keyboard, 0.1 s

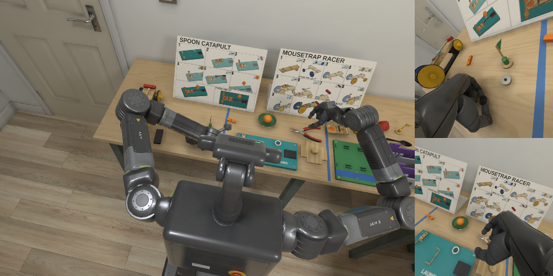R 425 815 633, -40 91 8, 19 0 98, 19, tips 15 23 124, 15 71 126, 6 43 74, -10 41 66, -22 40 59. L -18 1027 653, 0 100 0, 55 0 -83, 9, tips 17 -29 107, 18 -63 108, 6 -44 74, -10 -40 66, -21 -39 59. Base. Camera 1023, 2 83 56, 100 -2 0

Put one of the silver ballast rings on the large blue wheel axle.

R> x1 L> x6
